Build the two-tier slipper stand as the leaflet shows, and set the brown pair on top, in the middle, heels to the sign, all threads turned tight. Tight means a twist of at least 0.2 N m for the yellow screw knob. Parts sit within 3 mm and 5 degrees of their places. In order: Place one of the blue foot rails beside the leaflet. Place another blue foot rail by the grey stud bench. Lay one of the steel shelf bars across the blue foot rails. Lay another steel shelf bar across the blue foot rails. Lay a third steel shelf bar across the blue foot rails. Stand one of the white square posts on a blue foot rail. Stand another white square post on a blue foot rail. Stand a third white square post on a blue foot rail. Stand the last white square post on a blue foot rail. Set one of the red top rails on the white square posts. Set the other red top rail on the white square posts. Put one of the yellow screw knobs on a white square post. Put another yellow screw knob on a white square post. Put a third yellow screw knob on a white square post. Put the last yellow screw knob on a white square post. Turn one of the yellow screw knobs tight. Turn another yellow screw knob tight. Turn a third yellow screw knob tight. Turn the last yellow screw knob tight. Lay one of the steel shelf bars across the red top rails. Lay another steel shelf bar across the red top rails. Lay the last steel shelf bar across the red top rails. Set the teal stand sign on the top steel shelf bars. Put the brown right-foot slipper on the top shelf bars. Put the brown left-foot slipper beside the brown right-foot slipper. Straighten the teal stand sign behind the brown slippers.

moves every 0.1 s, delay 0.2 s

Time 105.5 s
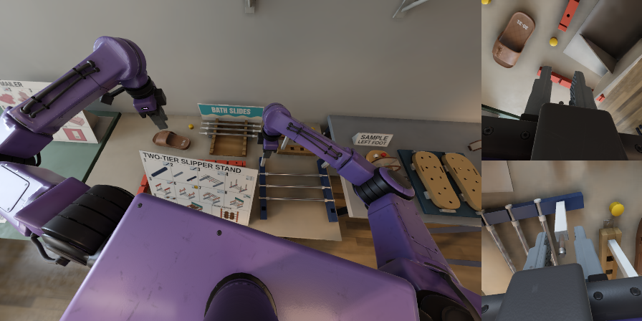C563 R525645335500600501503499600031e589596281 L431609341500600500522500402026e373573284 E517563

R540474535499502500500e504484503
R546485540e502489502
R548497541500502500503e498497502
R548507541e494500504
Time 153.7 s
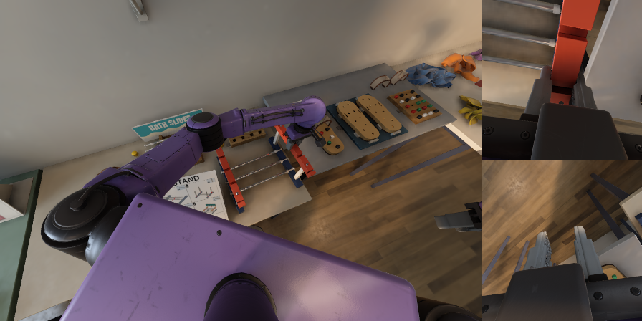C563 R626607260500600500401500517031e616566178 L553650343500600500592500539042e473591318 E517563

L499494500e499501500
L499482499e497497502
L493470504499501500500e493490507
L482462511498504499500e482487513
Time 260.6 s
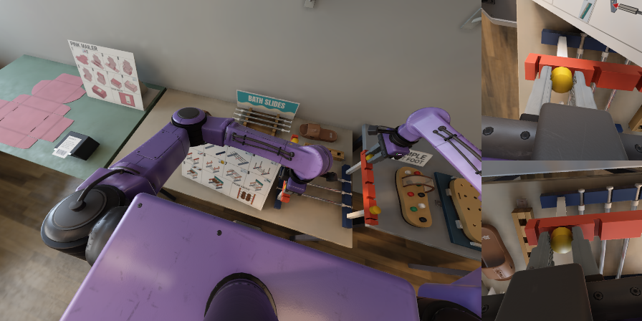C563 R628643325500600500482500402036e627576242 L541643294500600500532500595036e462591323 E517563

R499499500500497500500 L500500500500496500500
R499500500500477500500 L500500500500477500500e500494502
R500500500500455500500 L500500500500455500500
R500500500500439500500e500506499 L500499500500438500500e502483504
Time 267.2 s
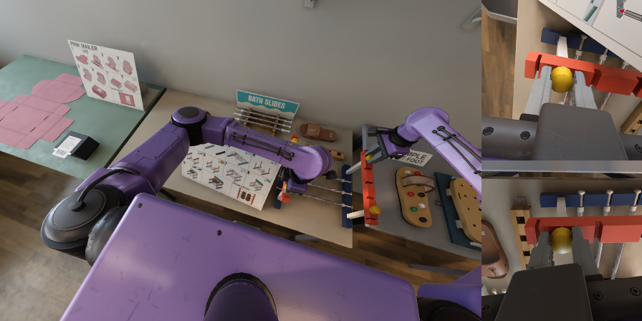C563 R627643325500600499483499401026e627576242 L541643294500600501531499595026e462591323 E517563

hold
R500500501500500500510 L499500500499500500510
hold
hold
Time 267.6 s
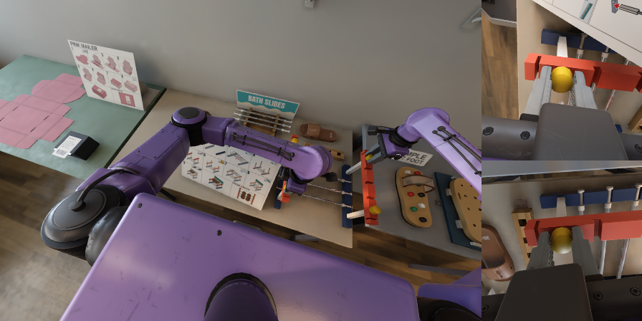C563 R628643324500600500482500402028e627576242 L541643294500600500532500595027e462591323 E517563

L500500500
R500499499501496500500 L500500500500496500500
R500499499501477500500 L500500500500477500500e501496501
R500500500500455500500 L500500500500455500500
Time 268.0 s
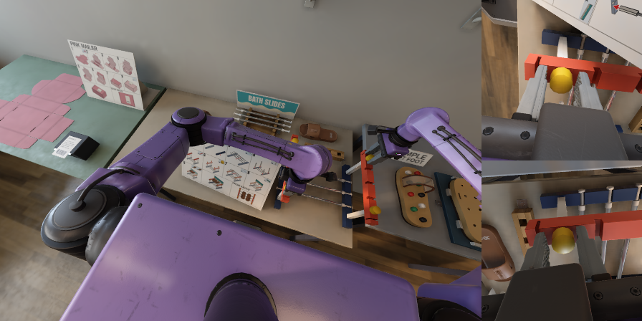C563 R628643325500600500482500402036e627576242 L541643294500600500532500595036e462591323 E517563

R500500500500439500500e499506500 L500499500500439500500e502484504
R500500500500433500500 L500500500500433500500e502481504
R499500500500431500500 L500500500500431500500e503482503
R500500500500430499500 L500500499500430500500e503480503
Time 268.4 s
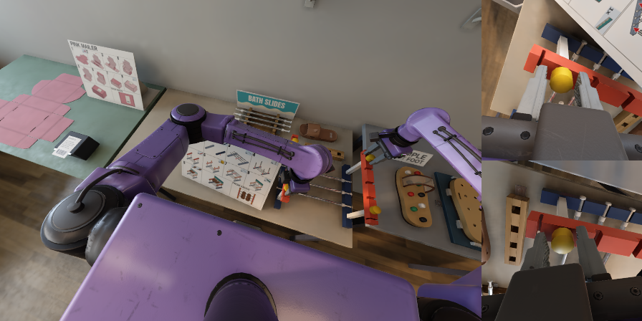C563 R628643325500600500533500406036e627578241 L541643294500600500481500598036e462586324 E517563

R500500500500430499500 L500499499500430500500e502480503
R500500500500430500500 L499499500500430500500e503480502
R499500500500430500500 L499500500500430501500
R499499500500430500500 L500500500500430501500e503480501
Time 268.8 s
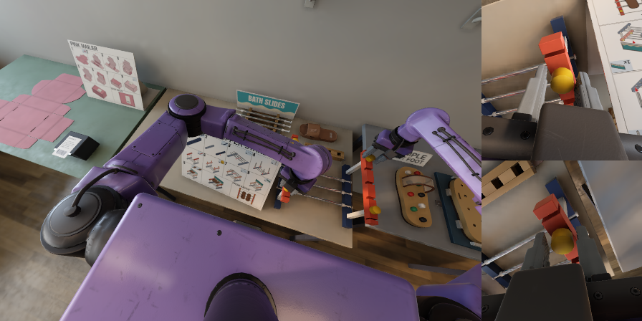C563 R628643325500600500592500460036e627579241 L541643294500600500415500552036e463579325 E517563

R500499500500430500500 L500500500500430500500
R500500500500430500500e499506500 L500499500500430500500e504480500
R500500500500430500500 L500499500500431500500
R499500500500430499500 L500500500500431500500e505479498
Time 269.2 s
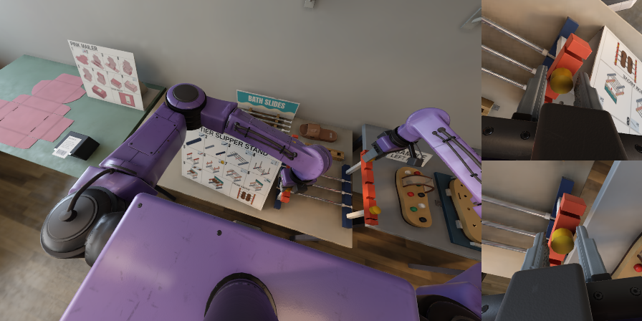C563 R628643325500600500586500550036e627581241 L541643294500600500407500462036e465572325 E517563

R500500500500430499500e499506499 L500500500500430500500
R500500500500430499500 L500500500500430500500
R500500500500430500500 L499500500499430500500e504476496
R500500500500430500500 L500499500499430500500e505477495
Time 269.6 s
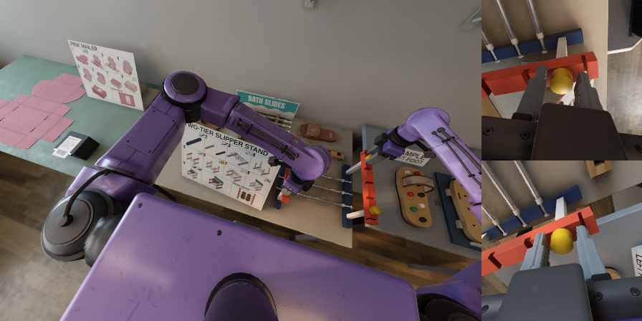C563 R627643325500600500531500595036e626583241 L541644294500600501456501410036e467564324 E517563

R500500499500430500500 L500499500499430500500
R500500500500430500500e499506499 L500500500500430500500e507476492
R500500500500430500500 L500500500500430500500
R500499500500431500500e499508499 L500500499500431500500e509477490
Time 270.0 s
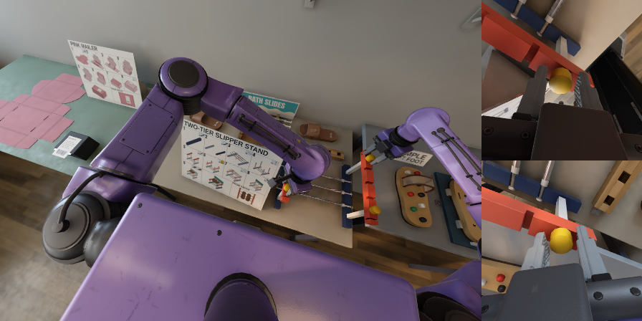C563 R627644325500600500450500587036e626584241 L541643294500600500536500407036e469556322 E517563

R500499500500431500500 L500499500500431500500
R499500500500434500500 L499500500500434500500e508477488
R499500500500453500500 L499500500500453500500
R500500500500475500500 L499500500500475500500
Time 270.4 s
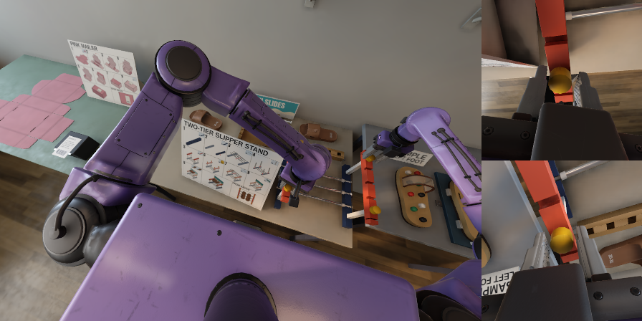C563 R628643325500600500401500513036e626586241 L541643294500600500596500473036e472547318 E517563

hold
R500500500
hold
hold
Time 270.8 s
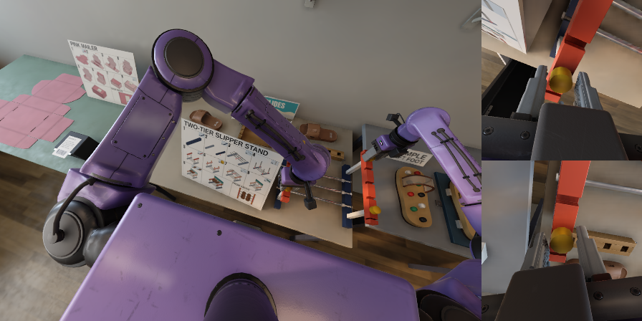C563 R628643325500600500400500491036e626586241 L541643294500600501600500495036e473545317 E517563

R500500500500500500481 L500499500499500500481
hold
L500500500
hold
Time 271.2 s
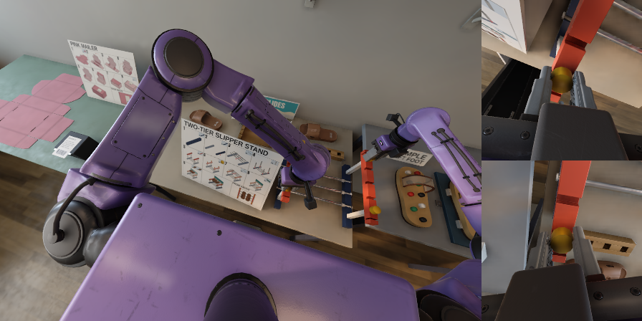C563 R628643325500600500400500491026e626586241 L541643294500600500600500495026e473545317 E517563

R499500500501513500500 L500500499500513500500
R499500500501535500500e501499499 L500500500500535500500e495514508
R500500500500554500500 L500500500500555500500
R500500500500565500500 L500500500500565500500e490527514
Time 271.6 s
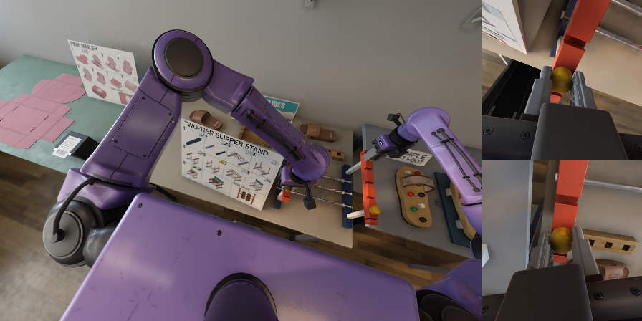C563 R627643325500600500401500514026e626586241 L541643294500600500596500472026e472546318 E517563

R500500500500569500500e501496500 L500500500500568499500
R500500500500570500500 L500500500500569499500
R500500500500570500500 L500500500500570500500e492526509
R500500500500570500500e501495499 L500500500500570500500
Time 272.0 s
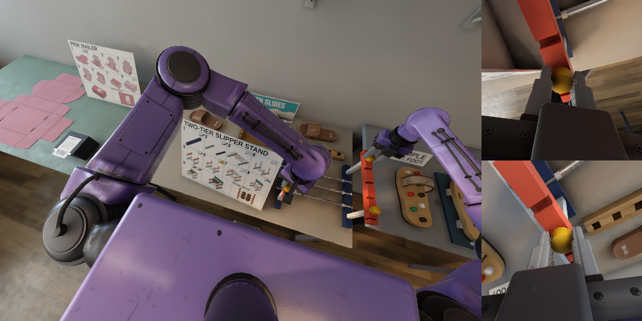C563 R628643325500600500434500575026e626584241 L541643294500600500555500417026e469555322 E517563

R500500500500570500500 L500500500500570500500
R499500500500570500500e501496498 L500500500500570500500e494524506
R499500500500570500500 L500500500500570500500
R499500500500570500500e500498500 L500500500500570500500e494524504
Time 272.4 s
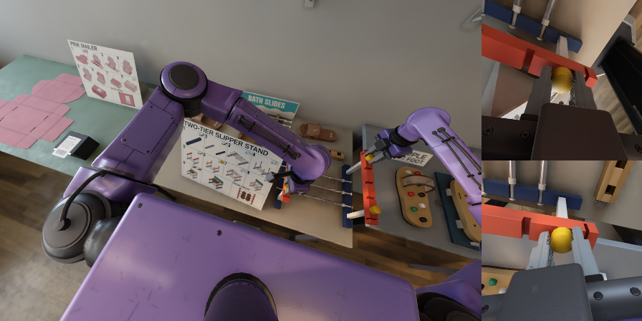C563 R628643325500600500511500599026e626582241 L541643294500600500475500403026e467563324 E517563

R500500500500570500500 L500500500500570499500
R500500500500570500500 L500500500500570499500e494525502
R500500500500570500500 L500500500500570500500
R500500500501570500500e501496499 L500500500500570500500e496523500
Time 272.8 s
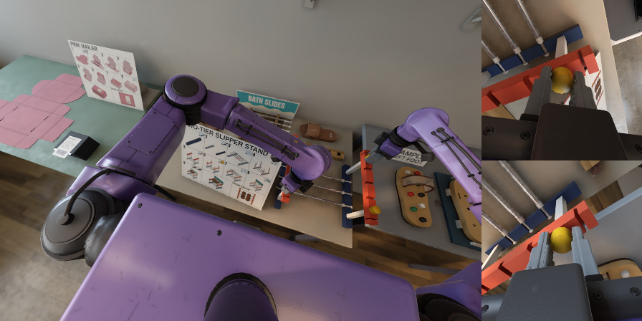C563 R628644325500600500581500559026e627581241 L541644294500600500412500453026e465571325 E517563

R500500500501570500500 L500500500500570500500
R500500500501570500500 L500500500500570500500e495523499
R500500500500570500500 L500500500500570500500
R500500500500570500500e500497500 L500500500500569500500e496523498
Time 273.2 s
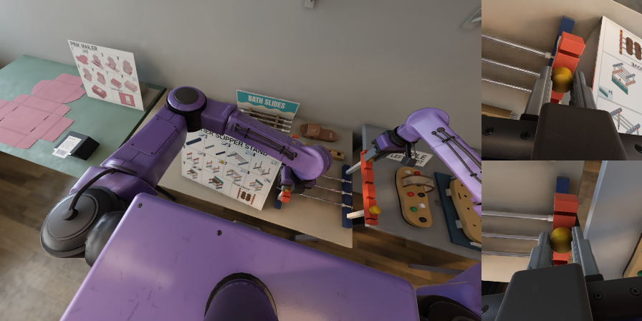C563 R628644325500600500598500481026e627579241 L541644294500600500406500534026e464579325 E517563

R500500500500570500500 L500500500500569500500
R500500500501570500500 L499500500499570500500e495522497
R500500500501570500500 L499500500499570500500
R500500500500570500500e500496500 L500500500500570500500e497521495
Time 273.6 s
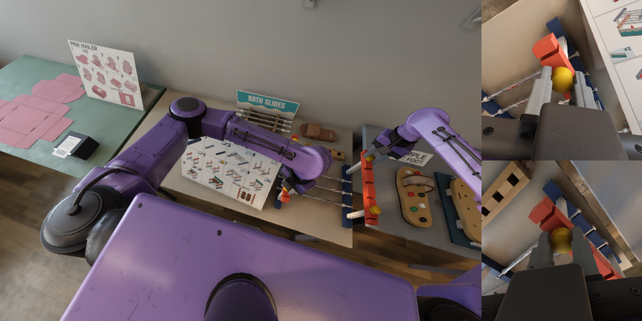C563 R628643324500600500552500414026e627577241 L541643294500600500461500592026e463585324 E517563

R500500500500557500500 L500500500500557500500
R500500500500535500500 L500500500500536500500
hold
hold
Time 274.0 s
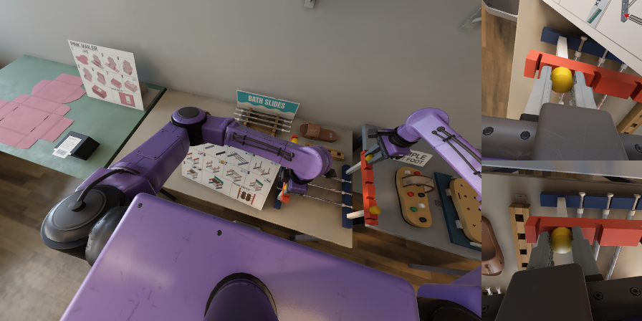C563 R628644324500600500486500401026e627576242 L541644294500600500528500596026e462591323 E517563

hold
hold
R499500500500500500510 L500500500500500500510
hold
hold
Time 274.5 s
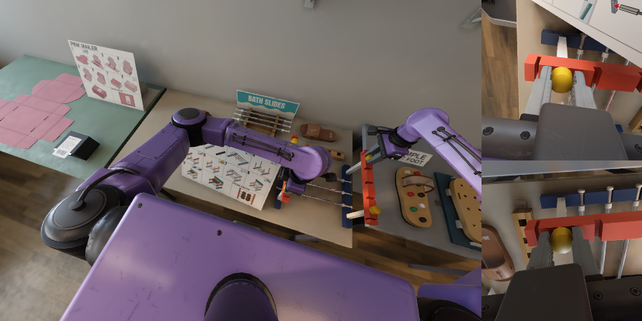C563 R628644325500600500482500402036e627576242 L541644294500600500532500595030e462591323 E517563

hold
R500499500500496500500 L500500500500496500500
R500499500500477500500 L500500499500477500500e501496501
R500500500500455500500 L500500500500455500500
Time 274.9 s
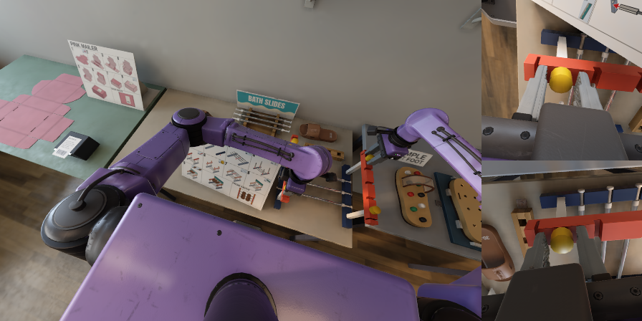C563 R627644325500600500485500401036e627576242 L541644294500600500530500596036e462591323 E517563

R500500500500439500500e500506499 L500500500500438500500e501485504
R500500500500433500500 L499499500500432500500
R500500500500431500500 L499499500500430500500e501482504
R500500500500430500500 L499499500500430500500
